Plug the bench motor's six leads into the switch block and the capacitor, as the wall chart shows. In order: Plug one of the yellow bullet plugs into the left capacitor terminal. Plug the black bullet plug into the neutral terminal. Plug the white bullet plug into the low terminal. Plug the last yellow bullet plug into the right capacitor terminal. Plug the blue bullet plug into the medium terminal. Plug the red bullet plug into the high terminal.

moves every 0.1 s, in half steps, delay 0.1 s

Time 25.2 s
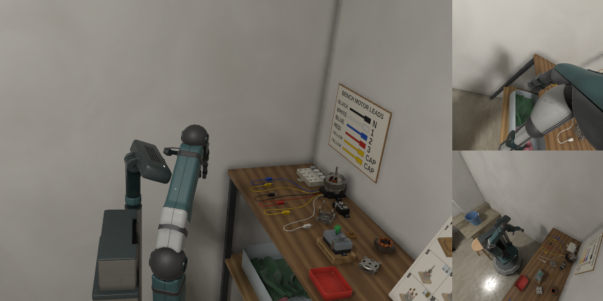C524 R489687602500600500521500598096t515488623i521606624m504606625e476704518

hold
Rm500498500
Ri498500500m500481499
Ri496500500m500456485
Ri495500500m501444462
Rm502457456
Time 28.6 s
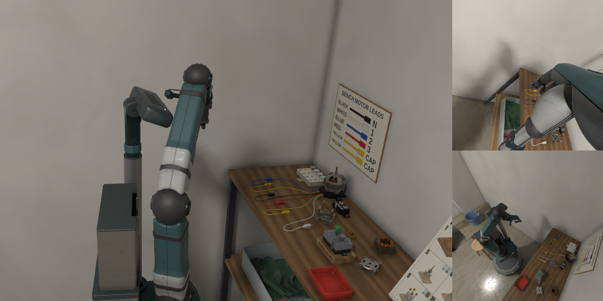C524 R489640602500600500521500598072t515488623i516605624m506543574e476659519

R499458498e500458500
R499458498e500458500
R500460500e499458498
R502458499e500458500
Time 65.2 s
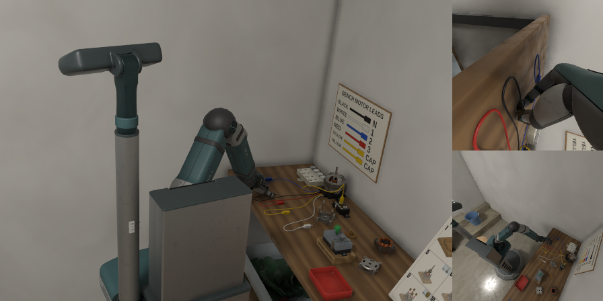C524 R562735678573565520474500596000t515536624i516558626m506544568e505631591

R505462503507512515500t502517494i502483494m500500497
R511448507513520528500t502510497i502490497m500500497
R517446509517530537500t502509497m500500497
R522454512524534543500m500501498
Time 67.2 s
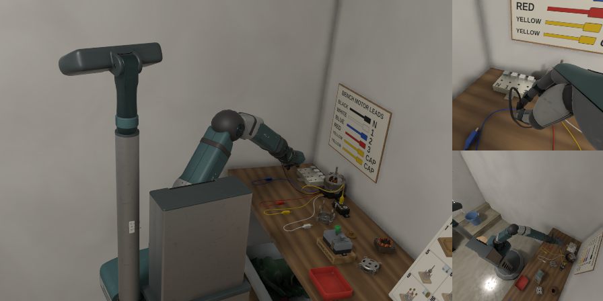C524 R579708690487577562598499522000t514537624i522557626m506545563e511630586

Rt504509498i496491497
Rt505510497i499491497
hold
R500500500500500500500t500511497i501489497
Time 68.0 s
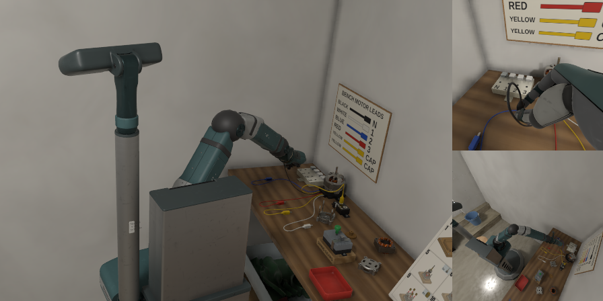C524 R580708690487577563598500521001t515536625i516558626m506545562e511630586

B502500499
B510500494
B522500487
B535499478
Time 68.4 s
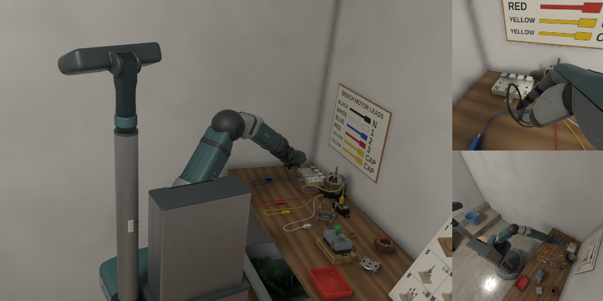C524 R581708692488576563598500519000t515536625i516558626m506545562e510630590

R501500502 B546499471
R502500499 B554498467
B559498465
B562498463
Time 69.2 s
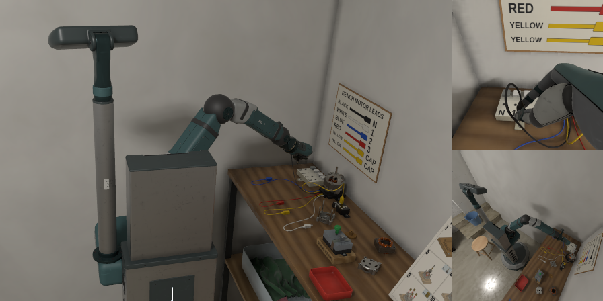C524 R593708714501577564600500498000t515536625i516558626m506545562e503630627

B535499479
B522499486
R499498498 B510500494
hold
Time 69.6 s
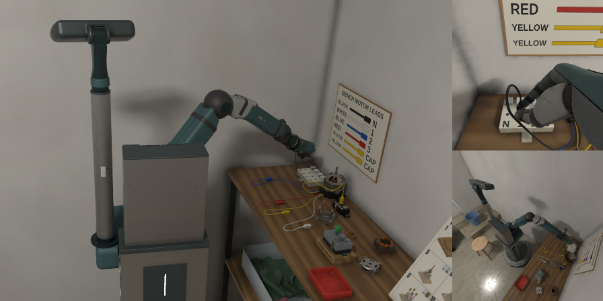C524 R597708718504577564600500494000t515536625i516558626m506545562e503630636

hold
hold
hold
R510512514499498498500
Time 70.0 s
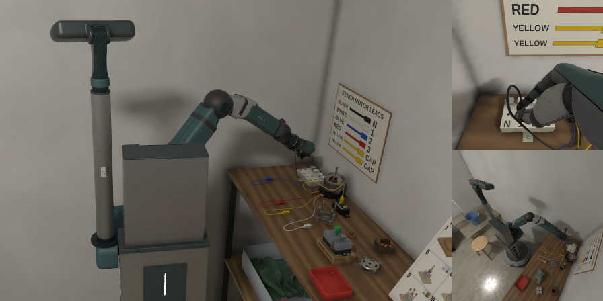C524 R596708718504577564600500494000t515536625i516558626m506545562e503630636

R521526527501498498500
R529540539501496496500
R532544545500496494500
R529544539501496496500t501513495i502487495m500500501
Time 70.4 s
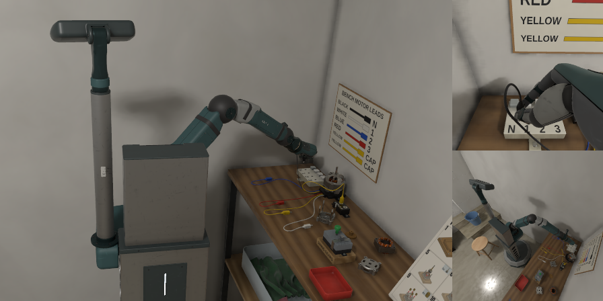C524 R602715726504577564600497497000t515536625i516558626m506545562e509639642

R521540529501498496500t502515495i503485495
R512532517t501513496i502487496
R505526509501500498500t502512496i502488496
R502516501
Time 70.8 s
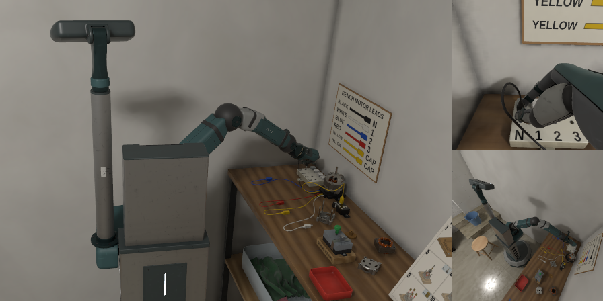C524 R605723730505576565600495498000t515536625i516558626m506545563e513646646

hold
hold
R500498500
hold
R499500502498500501500
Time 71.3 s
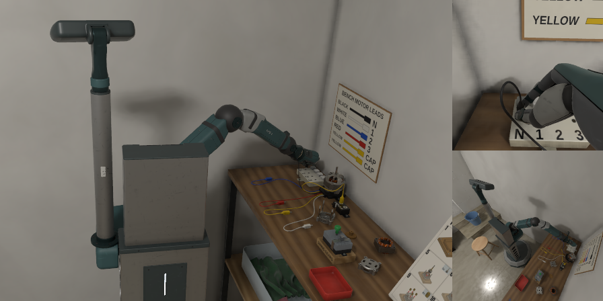C524 R606723730505576565600495498000t515536625i516558626m506545563e513646646

R499502502497498503500
R499504502
R500508500500500500500
R500512500
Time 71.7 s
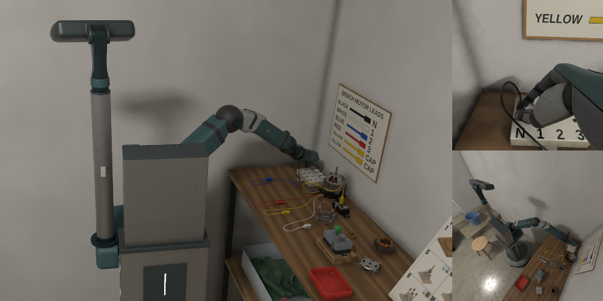C524 R605724731504577564600496499000t515536625i516558626m506545563e513647646

R500512500
R498512501
R498516501t501514496i502486495
Rt501516495i502484494
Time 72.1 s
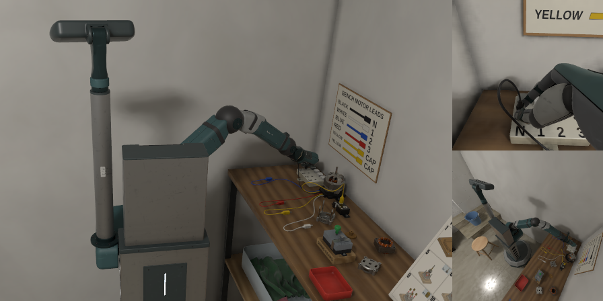C524 R605726731504577564600496499000t516536625i516558626m506545563e514647647

Rt501518494i503482493
Rt502520493i504480492
R500510500t502522492i504478491
Rt502523491i503477490
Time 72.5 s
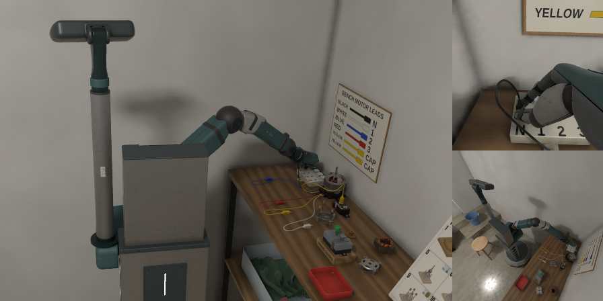C524 R605726731504577564600496499000t516537625i519557626m506545563e514647647

Rt501523491
R500506500494498500500t501521492i502479491
R500504500487492500500
R502500501477486499500t501519493i503480492
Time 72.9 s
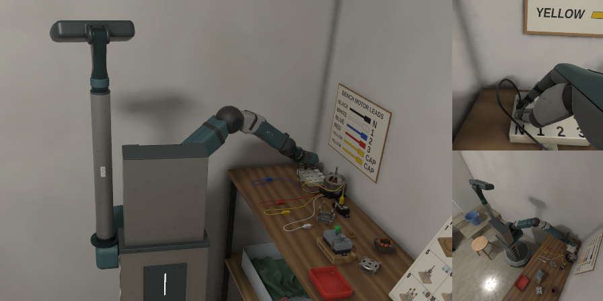C524 R605726730503579561600495501000t516537625i520557626m506545563e514647647

R506498505468478497500i499481492
R504498507463470495500
R504498505460464491500t502518493
R503500503463462488500
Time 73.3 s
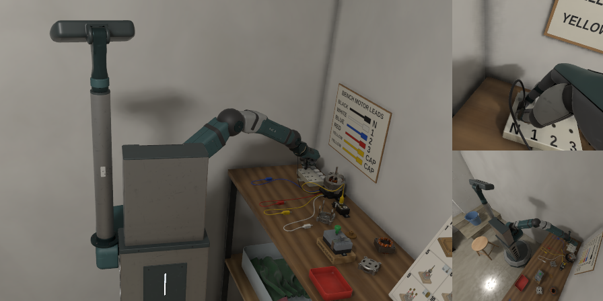C524 R606726731496592538597495523000t516537625i516557626m506545563e515652649

R503502503469466488500i503482493
R501502502479474492500
R500502500488488495500t499518493
hold
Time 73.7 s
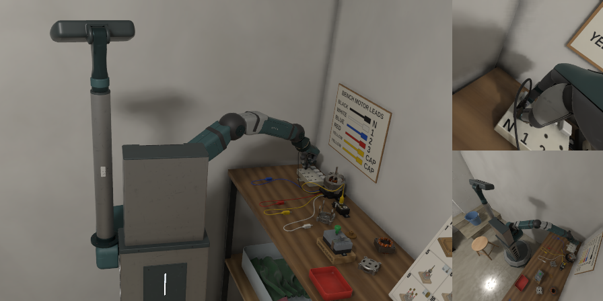C524 R606726731497598522591494542000t518537625i516558626m506545563e517655650

R501502498500500500500t498517494
hold
R501504498t499525489i505474488
R499506498t500531485i506469484
R499510498t500532485i506468484
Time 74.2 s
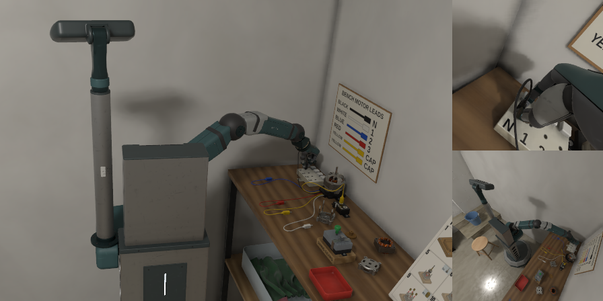C524 R606726731497598522591494542000t518537624i516558626m506545563e517655650

R500516500i506468483
R500522500
R500528500
R502532499
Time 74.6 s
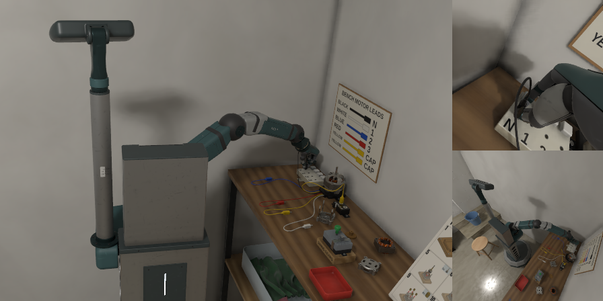C524 R606727731497597522591493542000t517537624i516557626m506545563e517656651

R500534500t502532485
R500534500
hold
hold
R501524502
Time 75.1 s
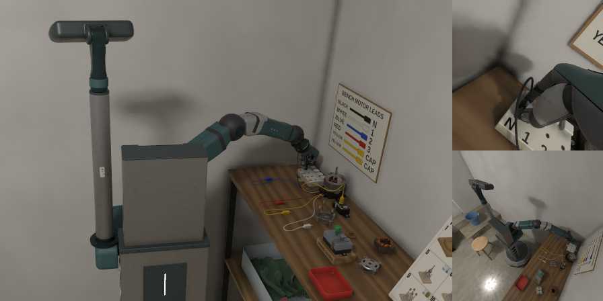C524 R606727731498597523591492541000t517537624i516557626m506545563e517656651

R500514500
R500506500
R500500500
R500496500
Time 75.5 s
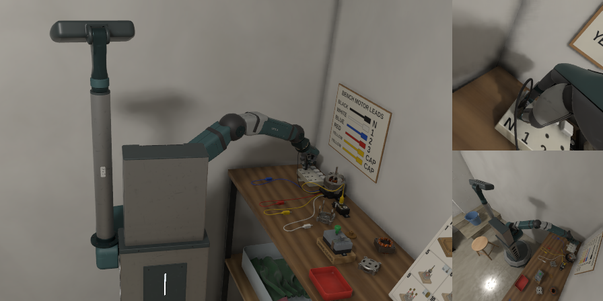C524 R606727731497598522591494542000t517537625i516557626m506545563e517655650

R500494500
hold
R500494500
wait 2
R500496500t501517494i502483494
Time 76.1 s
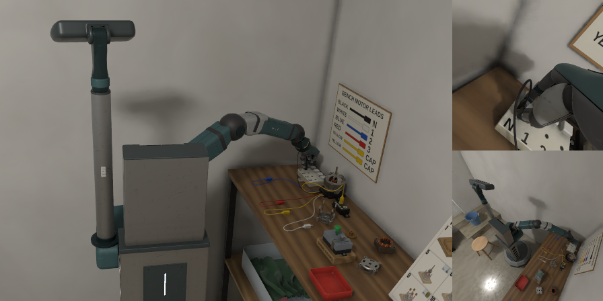C524 R606726731496598522591494542000t517537625i516557626m506545563e517655650

Rt500501500i500500501
Rt500498500i500502500
Rt500496499i500504499
R499500498t500494499i500506498m500500502
R499502498m500498506
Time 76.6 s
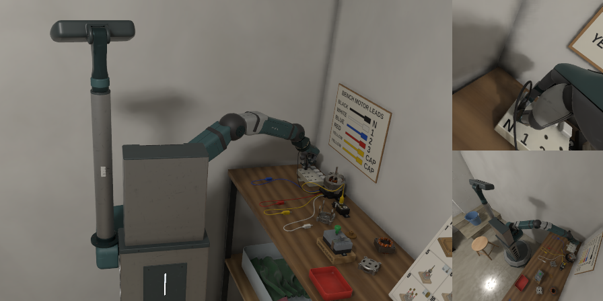C524 R606726731497598522591494542005t516532624i516561625m506545563e517655650

Rt499497500i499503500m500499504
Rt499500500m500499507
R500502500m500500505
Ri500499500m500500505
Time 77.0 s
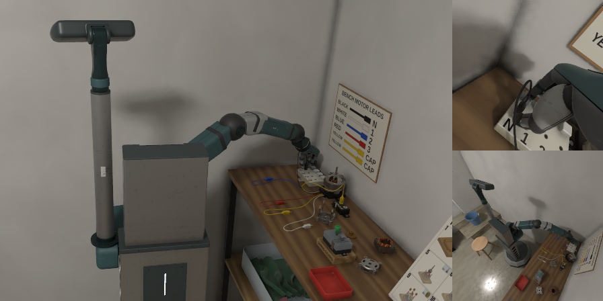C524 R606726731497598522591494542009t515530624i515565625m506543571e517655650

R500502500i500499500
Rm500500502
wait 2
R500478494
R500454487t500496500i500504500
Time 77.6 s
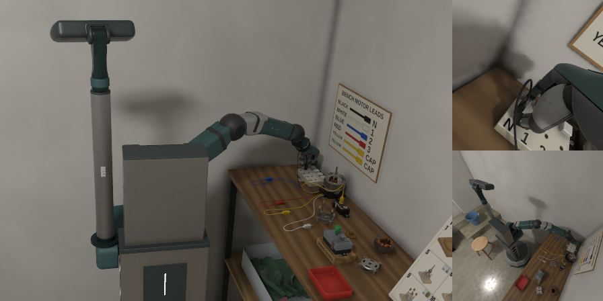C524 R606726731496598521591494542008t515530624i515564625m506543574e516654650

R495434485499498496500
R485432484496492493500
R466444483489478485500
R447458485482466476500
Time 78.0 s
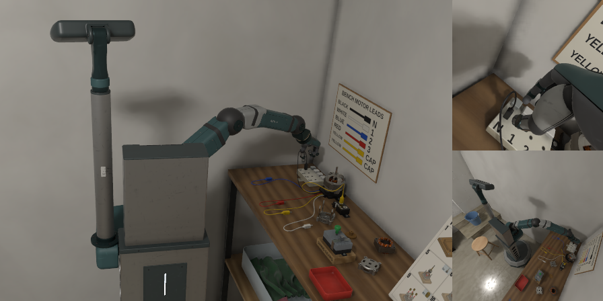C524 R604713728500598519588491546014t515527624i515567625m506543574e511644646

R447478489478458469500
R454496493477454465500
R461508495474454464500
R463510496474456462500
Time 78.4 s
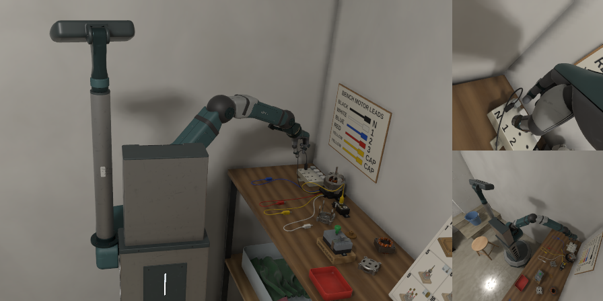C524 R594709725520598506566482573014t515526624i515568626m506543574e503634642

R461510497476456461500
R461510497475456459500
R463510496475458459500
R465512496475460459500
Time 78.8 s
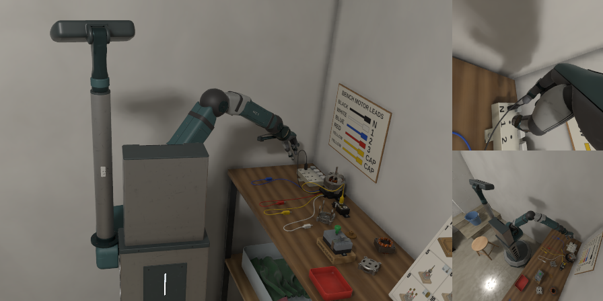C524 R587711724548588499533483593014t515526624i515568626m506543574e498629641

R465512494475462459500
R467512493476464461500
R474510495480472468500
R484508496487482477500
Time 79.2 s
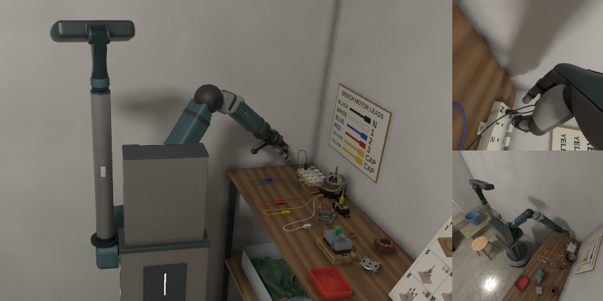C524 R581713723572570501503496600014t515526624i515568626m506543574e494627639

R493502498494490487500
hold
hold
hold
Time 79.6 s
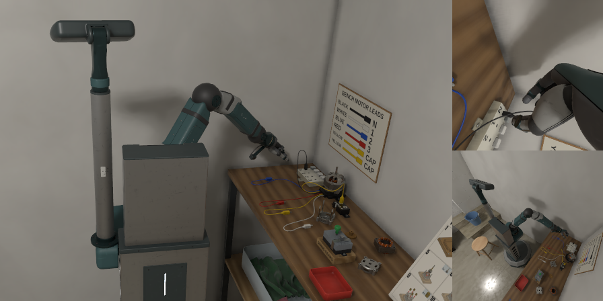C524 R580713722577564503496500600014t515526624i515568626m506543574e493626639

B498500501
B492500502
B484500504
B475500507
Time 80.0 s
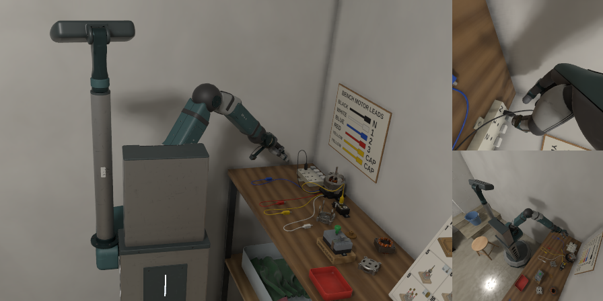C524 R580713720577564503496500600014t515526624i515568626m506543574e494626636

R499500498 B467500509
B460499511
B453499513
B447499513
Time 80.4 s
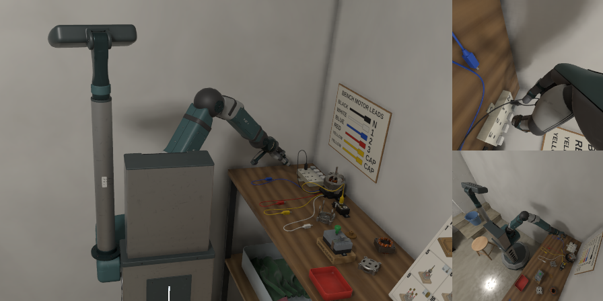C524 R579713707577564506493500600014t515526624i515568626m506543574e496626621

B441499512
B437499514
B434499515
B432499516
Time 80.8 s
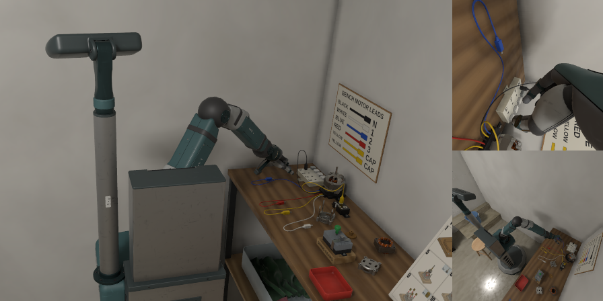C524 R581713686576564509488500599014t515526624i515568626m506543574e501626596

B430499516
B429499517
B430499517
B432499516
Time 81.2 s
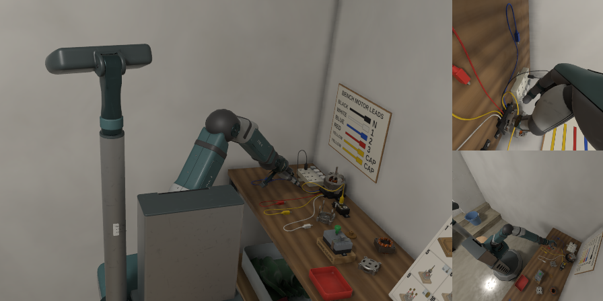C524 R584713662576564513483500599014t515526624i515568626m506543574e508626569

B435499515
B439499514
B444499513
B449499511
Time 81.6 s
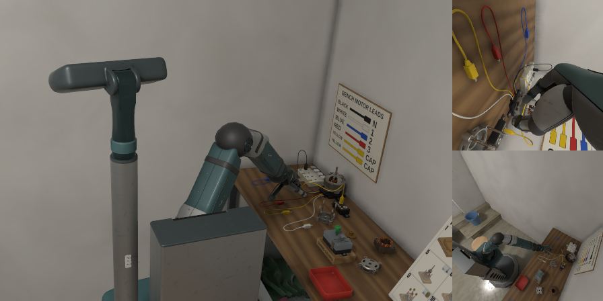C524 R587713641575564516479500598014t515526624i515568626m506543574e516626545

B456499510
B463500508
B470500506
B478500505
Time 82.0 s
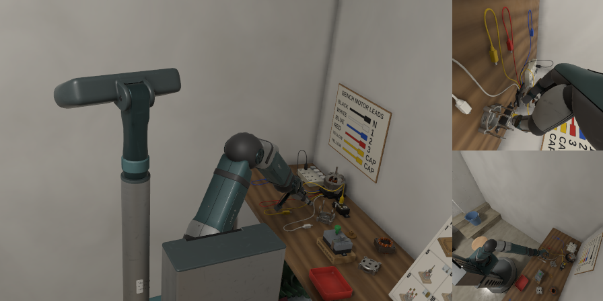C524 R590713628575564518477500597014t515526624i515568626m506543574e521626530

B487500504
hold
hold
hold
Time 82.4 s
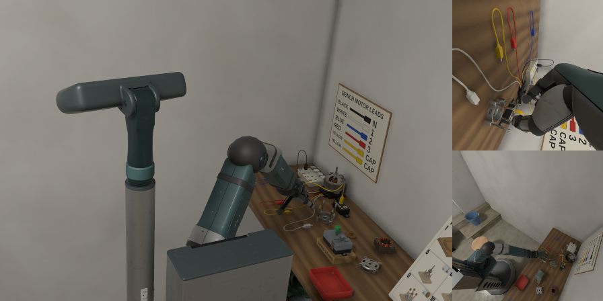C524 R590713626575564519476500597014t515526624i515568626m506543574e522626527

hold
R499502498
R499518496
R498536494498498499500
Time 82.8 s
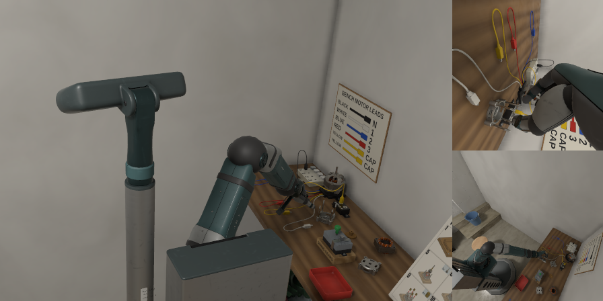C524 R590715626575564519476500597014t515526624i515568626m506543574e522627527

R497552490
R497562489497498497500
R497562489
R497556490498498499500
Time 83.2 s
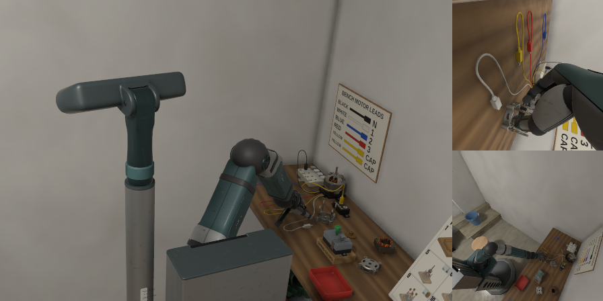C524 R589727623575563518475503597014t515526624i515568626m506543574e525630531

R498542494
R499532496
R499516498
hold
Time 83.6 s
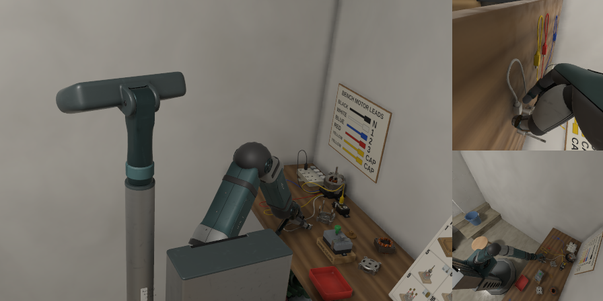C524 R589734622576563518474503597014t515526624i515568626m506543574e527633534

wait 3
R501498502
R502498501500500500500
hold
hold
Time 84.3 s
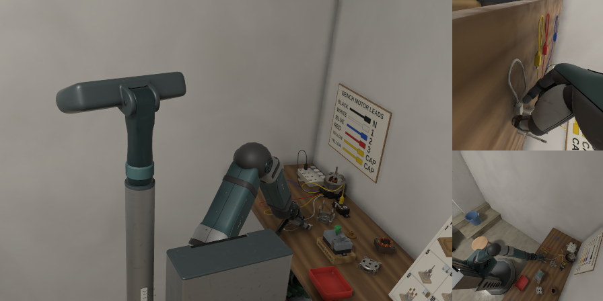C524 R589734623576563518474503597014t515526624i515568626m506543574e527633534

hold
R498502501t500503500i500497500
R498504501t501509498i501491498m500500499
R500506500t500504499i500497499m500500501
R500506500t501510498i501491498m500500498
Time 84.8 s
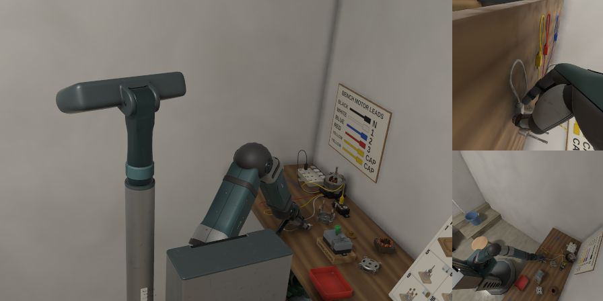C524 R589735623576563518474503597005t516532623i516562624m506543573e527634534

Rt500499500i499500500m500500501
Rt500506498i501492498m500500498
Rt501512496i502487495m500500497
Rt500507499i501493498
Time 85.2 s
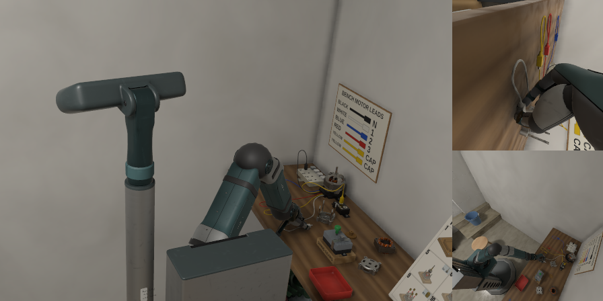C524 R589735623576563518474503597001t516535622i516558624m507543572e527634535

Rt500503500i500497500m500500497
Rm500500497
Rt500505499i501495499m500500497
Rt500506498i501494498m500500497
Rm500500497
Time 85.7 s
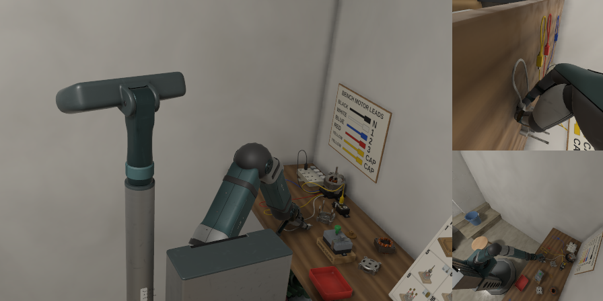C524 R589735623576563518474503597001t516535623i516558624m507544568e527634535

R500498500m500500497
R502480501502506508500t501506499m500500497
R504460501509512516500m500501498
R506448500514522527500m500501498
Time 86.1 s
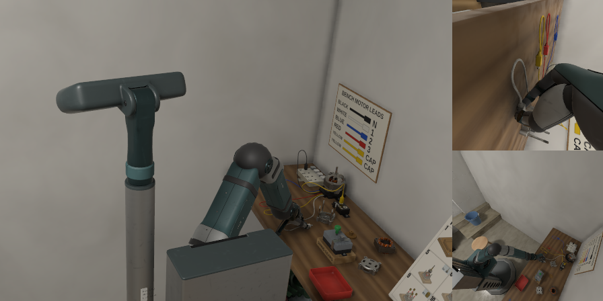C524 R589732623574566517477501597001t516535623i516558624m507544564e526632533

R509446503520530538500
R514454504524536543500
R515466502527538546500
R515474502527540546500
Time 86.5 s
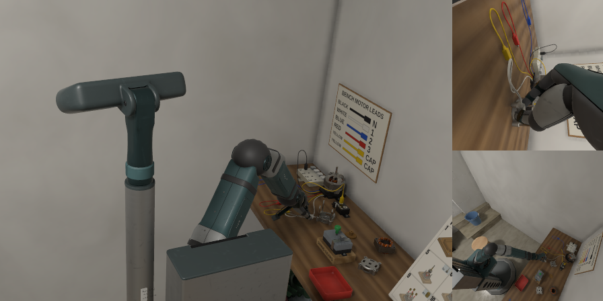C524 R591722623556582514502482598001t516535624i516558624m507545563e525629529

R515476502527540546500
R515478500528540546500
R515478500528540544500
R515478500528540544500
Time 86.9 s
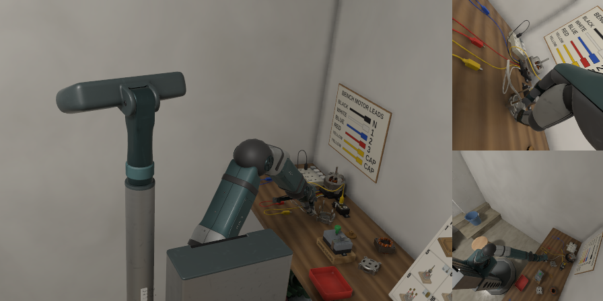C524 R593718624530593519540470587001t516535624i516558624m507545563e526628527

R516480499528542544500
R516480497528542544500
R514480498530542543500
R514482498530542543500t501507498
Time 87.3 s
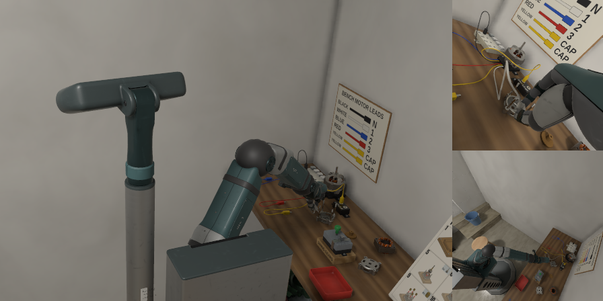C524 R595713624506594534573473563001t516535624i516558624m507545563e527627525

R514482498530542543500t501508497i501493498
R513482496527540542500
R511484497526538538500t501506498
R510486497522530531500
